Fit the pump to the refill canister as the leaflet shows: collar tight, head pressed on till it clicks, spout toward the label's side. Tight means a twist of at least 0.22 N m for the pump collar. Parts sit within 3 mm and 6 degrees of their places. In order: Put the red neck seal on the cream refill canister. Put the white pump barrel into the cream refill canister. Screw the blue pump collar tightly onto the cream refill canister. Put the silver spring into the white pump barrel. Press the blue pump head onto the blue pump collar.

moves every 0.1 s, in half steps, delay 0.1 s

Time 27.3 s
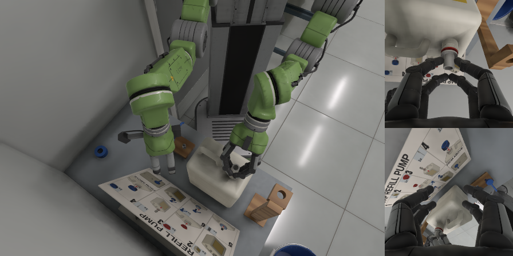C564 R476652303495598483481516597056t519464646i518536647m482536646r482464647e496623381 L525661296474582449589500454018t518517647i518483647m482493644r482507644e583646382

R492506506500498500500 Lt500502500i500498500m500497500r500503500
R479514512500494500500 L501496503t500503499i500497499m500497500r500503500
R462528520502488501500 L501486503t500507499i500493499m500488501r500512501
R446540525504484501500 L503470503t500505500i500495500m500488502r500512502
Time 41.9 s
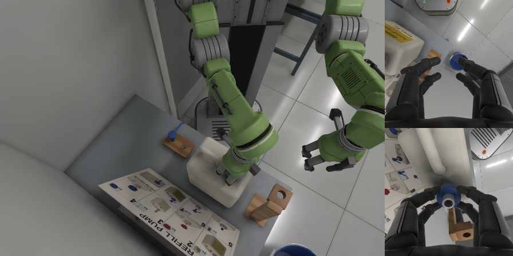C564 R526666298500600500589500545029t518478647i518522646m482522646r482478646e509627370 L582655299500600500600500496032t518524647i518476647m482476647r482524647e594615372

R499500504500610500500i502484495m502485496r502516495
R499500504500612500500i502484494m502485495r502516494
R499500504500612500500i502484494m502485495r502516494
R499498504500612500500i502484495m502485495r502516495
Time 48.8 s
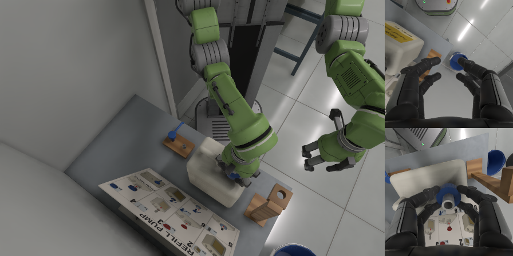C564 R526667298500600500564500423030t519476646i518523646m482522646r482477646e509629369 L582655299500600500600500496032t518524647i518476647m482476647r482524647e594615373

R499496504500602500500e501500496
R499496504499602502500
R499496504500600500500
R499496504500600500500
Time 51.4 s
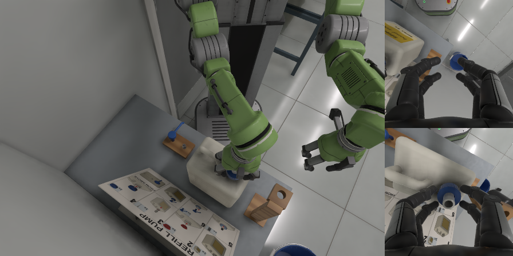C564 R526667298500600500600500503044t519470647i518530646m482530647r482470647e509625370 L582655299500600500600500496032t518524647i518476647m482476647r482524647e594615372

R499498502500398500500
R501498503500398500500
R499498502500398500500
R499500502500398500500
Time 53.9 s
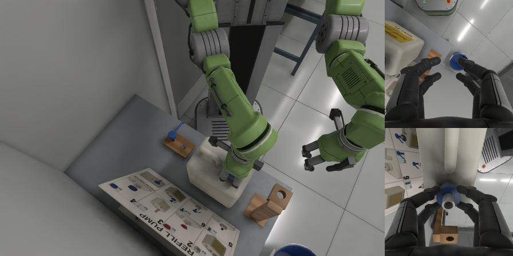C564 R526668298500600500559500581029t519477646i518522645m482522646r482477646e509622371 L582655299500600500600500496032t518524647i518476647m482476647r482524647e594615373

R499498504500604500500
R499496504500602500500
R499496504500602500500
R499496504500602500500
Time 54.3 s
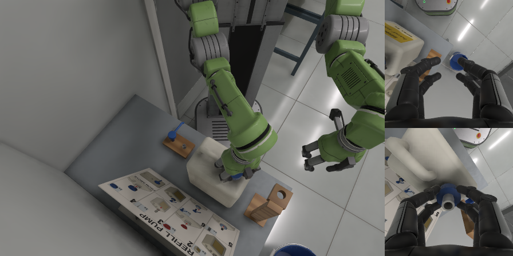C564 R526668298500600500598500518028t519477646i518522645m482522646r482477646e509625370 L582655299500600500600500496032t518524647i518476647m482476647r482524647e594615373

R499496504500602500500
R499496504500598500500
R499496504500576500500
R499496504500552500500
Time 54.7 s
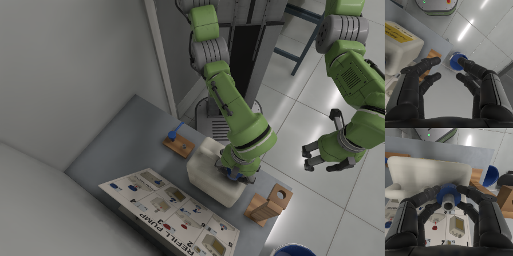C564 R526668298500600500584500447028t519478646i518522645m482522646r482477646e509628370 L582655299500600500600500496032t518524647i518476647m482476647r482524647e594615373

R499496504500540500500
R499496504500538500500
R499496504500536500500
R499496504500536500500
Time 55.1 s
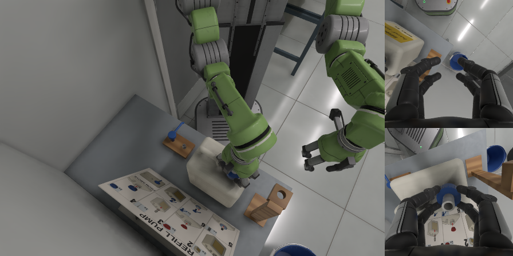C564 R526668298500600500561500421029t519478646i518522645m482522646r482477646e509629369 L582655299500600500600500496032t518524647i518476647m482476647r482524647e594615373

R499496504500536500500
R499496504500538500500
R499496504499538502500
R499496504499538502500r500526490
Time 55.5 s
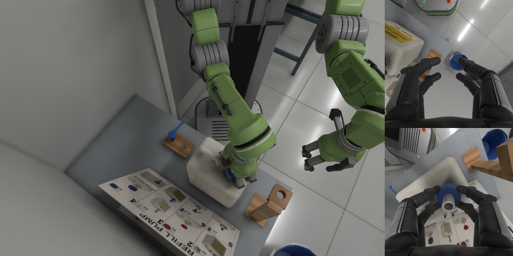C564 R526668298501600500538500408029t519477646i518522645m482523646r482478646e509630369 L582655299500600500600500496032t518524647i518476647m482476647r482524647e594615373

R499496504500538500500
R499496504500538500500
R499496504500530500500m500471488e501492498 Le499502496
R499498504500498500500e501498496
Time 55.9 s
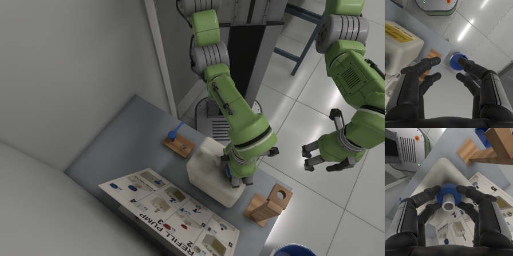C564 R526668298500600500514500401027t519478646i518521645m482523646r482479646e509631369 L582655299500600500600500496032t518524647i518476647m482476647r482524647e594615373

hold
Rt499517493m501473488
hold
hold
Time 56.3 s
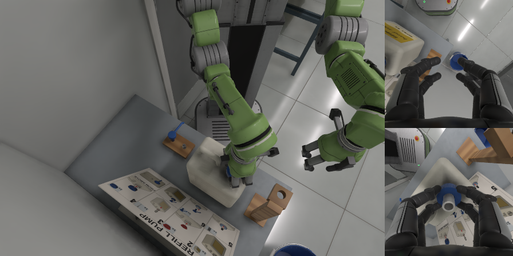C564 R526668298500600500516500401027t520479646i518522645m482523646r482479646e509631369 L582655299500600500600500496032t518524647i518476647m482476647r482524647e594616372

Rt499515494i501477490m501475490r501523490
Rt499507498i500489497m500488497r500511497
Rt500499500i500500501m500500501r500500501
R499496504t500499500i500501500m500501500r500499500
R499484504500496500500t500499500i500501500m500501500r500498500
R499468502500490500500t500498500i500501499m500501499r500498499
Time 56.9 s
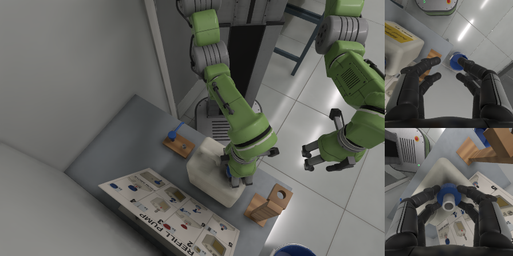C564 R526668298500600500515500401031t520477646i518524646m482525647r482477647e509631369 L582655299500600500600500496032t518524647i518476647m482476647r482524647e594616372

R497440501500480500500t500496500i500502499m500502499r500497499
R487426507500468500500t499494500i500505500m500504500r500494500
R453438517500458500500
R416464526500450500500i500504501
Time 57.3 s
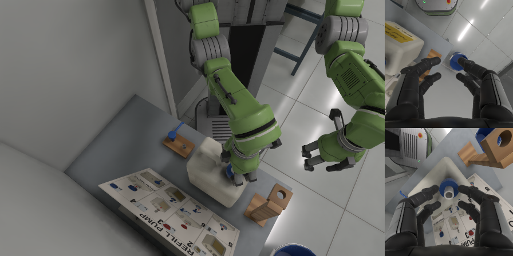C564 R525657298500600499530500404037t520473646i518526646m482527646r482474646e509623369 L582655299500600500600500496032t518524647i518476647m482476647r482524647e594616372

R397484529500444500500
R391494529502442501500m500501500r500499500
R390500531502442501500
R392506531502440501500t500499500
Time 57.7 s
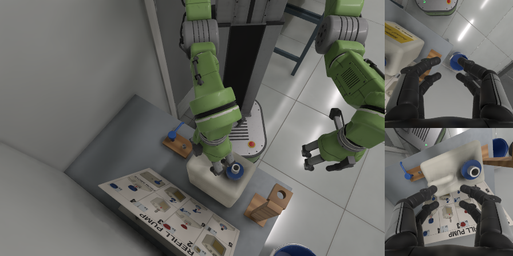C564 R506652304501600499564499423044t519470646i518530646m482529646r482470646e502617376 L582655300500600500600500496032t518524647i518476647m482476647r482524647e594616372

R394518530501440503500
R399532529499442502500
R410554527499444502500
R424574523499446502500
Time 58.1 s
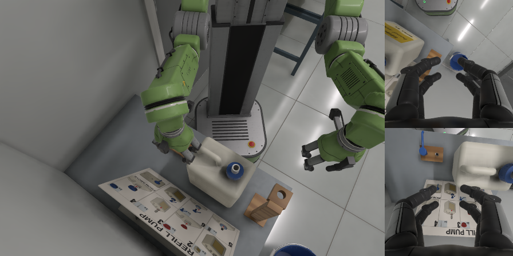C564 R483656311501600500591499458045t519470646i518530646m482530646r482470646e497617383 L582655299500600500600500496032t518524647i518476647m482476647r482524647e594616372

R445590516499448502500
R463602512499448502500
R479608506499448502500
R491608503497450501500
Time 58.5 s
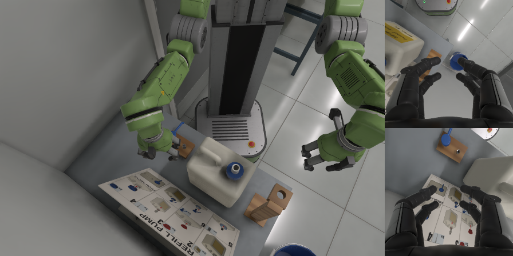C564 R471675314501600501600499496045t519469646i518530646m482530646r482470646e495623386 L581655299500600500600500496032t518524647i518476647m482476647r482524647e594616372

R499602502497454501500
R501590503497460501500
R502568501497470501500
R502544501496480501500
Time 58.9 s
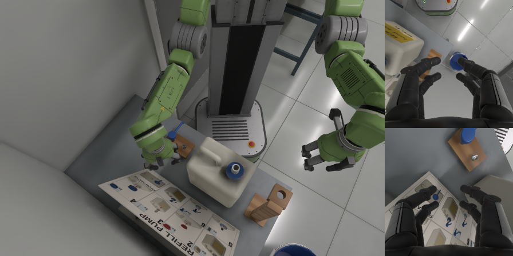C564 R469696315501600502596499529045t519469646i518530646m482530646r482470646e495629387 L581655299500600499600500496032t518524647i518476647m482476647r482524647e594616372

R502520501497490501500
R502504501
hold
R502498501498500499500
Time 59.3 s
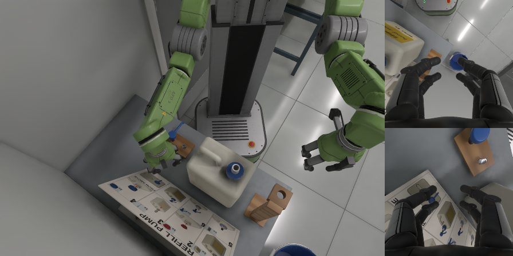C564 R469702315500600501592500538045t519469646i518530646m482530646r482470646e495631387 L581655299500600500600500496032t518524647i518476647m482476647r482524647e594616372

hold
hold
hold
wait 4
R502500501 B497503500
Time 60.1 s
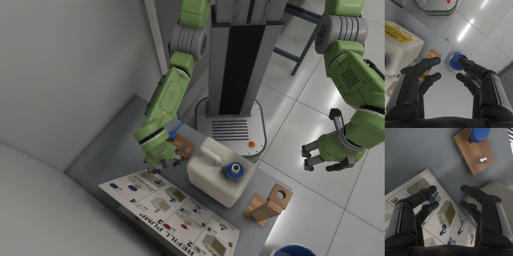C564 R469702314500600500592500538045t519469646i518530646m482530646r482470646e495631387 L581655299500600500600500496032t518524647i518476647m482476647r482524647e594616372

B488510499
B475520498
B464528497
B459533497
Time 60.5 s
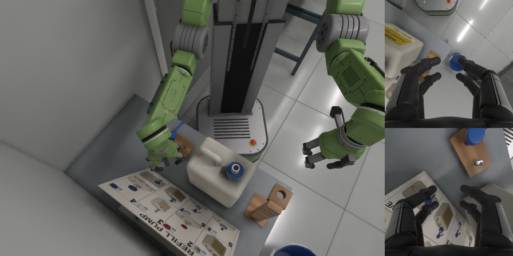C564 R472704318501600501593499538045t519469646i518530646m482530646r482470646e499631392 L584656303501600500600499496032t518524647i518476647m482476647r482524647e598616377

B459533497
B465529497
B476520498
B489509499
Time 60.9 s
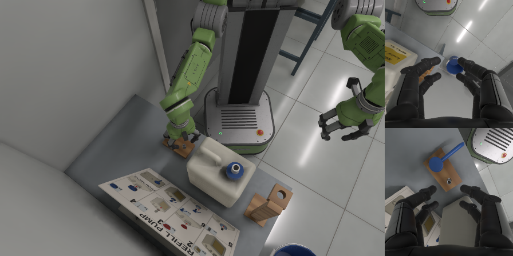C564 R487701339500600499593501537045t519469646i518530646m482530646r482470646e512631409 L599654323499600499600501495032t518524647i518476647m482476647r482524647e611616394

hold
R490508491
hold
hold
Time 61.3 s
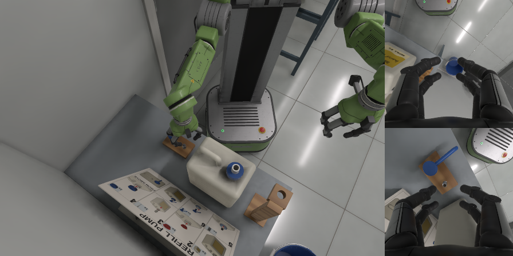C564 R487703339500600500593500537045t519469646i518530646m482530646r482470646e514631412 L599656323500600500600500495032t518524647i518476647m482476647r482524647e613616396

hold
hold
hold
hold
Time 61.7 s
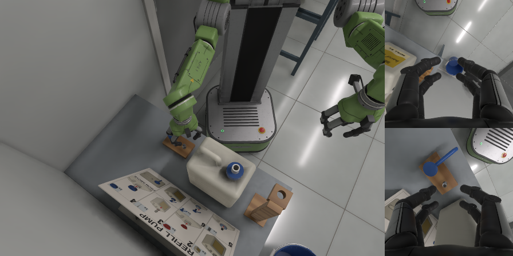C564 R488702341500600500593500537045t519469646i518530646m482530646r482470646e514631412 L600655324500600499600500495032t518524647i518476647m482476647r482524647e613616396

hold
hold
R499510496t500504500i500495500m500496500r500505500
R499522489t500509500m500490500
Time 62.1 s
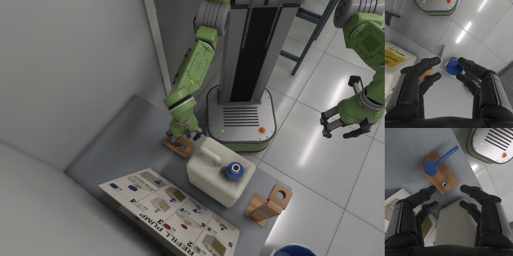C564 R488703340500600500593500537045t519469646i518530646m482530646r482470646e514631412 L599656323500600500600500495032t518524647i518476647m482476647r482524647e613616396

R495542480500498500500t500509500m500496500
R493556473t500504500i500495500m500496500r500505500 L501500502
R496560478t500503500i500495500m500497500r500504500
R499556489r500504500
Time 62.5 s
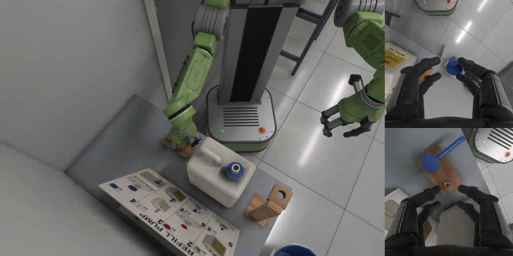C564 R487711336500600501593499538031t519478646i518525646m482524646r482475646e512632406 L600655324500600499600500495032t518524647i518476647m482476647r482524647e613616396

R501542498t500504499i500494498m500493498r500506498
R501526502t500500501i500499500m500499500r500501500
R501512504t500504499i500492498m500493498r500507498
Rt500510497i500484495m500485495r500516495
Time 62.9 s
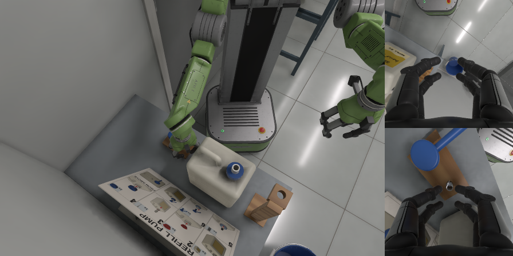C564 R486721334500600501593499538023t519480646i518519646m482519646r482480646e511633402 L599655323500600499600500495032t518524647i518476647m482476647r482524647e613616396

Rt500499500i500502501m500502501r500499501
hold
Rt500493502i500510503
Rt500497501i500505501
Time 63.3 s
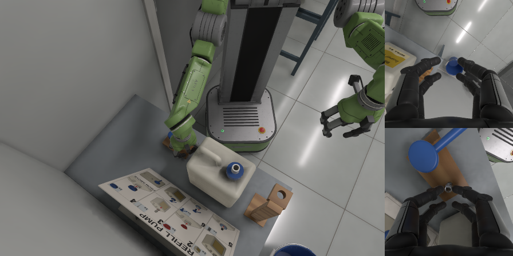C564 R486721334500600500593500538019t519482646i518517646m482516645r482484645e511633402 L600655324500600500600500495032t518524647i518476647m482476647r482524647e613616396

Rt500500501i500499500m500499500r500501500
Rt500507500i500495500m500496500r500505500
Rt500505500
Rt500506500i500495500m500496500r500504500
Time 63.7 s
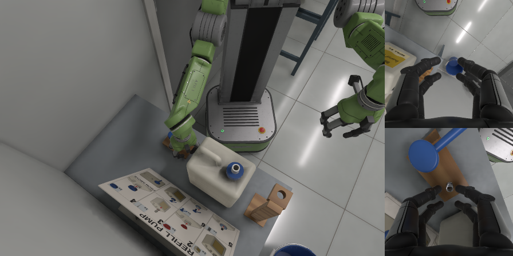C564 R486721334500600500593500538022t519481647i518519647m482519646r482482646e511633402 L599655323500600500600500495032t518524647i518476647m482476647r482524647e613616396

Rt500505500i500495500m500496500r500505500
Ri500495500m500496500
Rt500501500i500499500m500498500r500501500
Rt500503498i500495497m500496498r500504498
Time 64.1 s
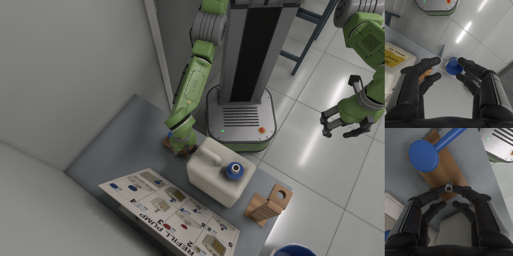C564 R486721334500600500593500538011t519487647i518514647m482513646r482488646e511633402 L599655323500600500600500495032t518524647i518476647m482476647r482524647e613616396

hold
Rt500505499i500494498m500496499r500504499
hold
hold
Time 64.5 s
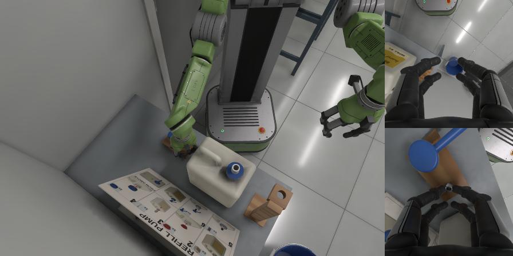C564 R486721334500600500593500538010t519488646i518513646m482510645r482491645e511633402 L599655323500600500600500495032t518524647i518476647m482476647r482524647e613616396

hold
R502486501
R502470501
R499452502
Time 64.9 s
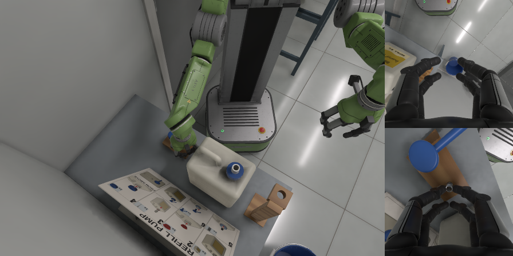C564 R486720334500600500593500538009t519488647i518514647m482509645r482492645e511633403 L599655323500600500600500495032t518524647i518476647m482476647r482524647e613616396

R502438501
R505420497500498500500
R507404496
R508394494500496500500
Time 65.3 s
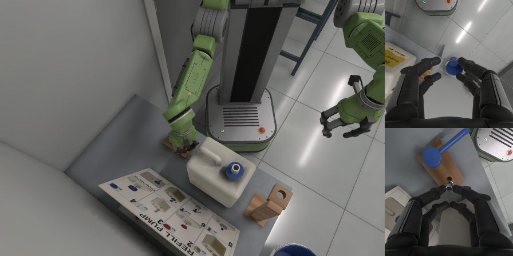C564 R487708333500600500592500538009t519488647i518514647m482509645r482492645e512631405 L599655324500600500600500495032t518524647i518476647m482476647r482524647e613616396

R509392492502494501500
R511392491502494499500
R513394491502494499500
R516394488502494499500
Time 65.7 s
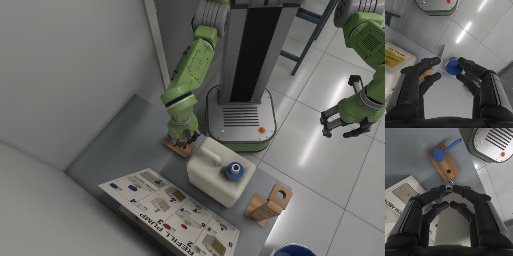C564 R488685332500600499591500541009t519488647i518514647m482509645r482492645e513626405 L600655324500600500600500495032t518524647i518476647m482476647r482524647e613616396

R522396481502494501500
R534404470502494501500
R545412461501494498500
R555424449501494498500
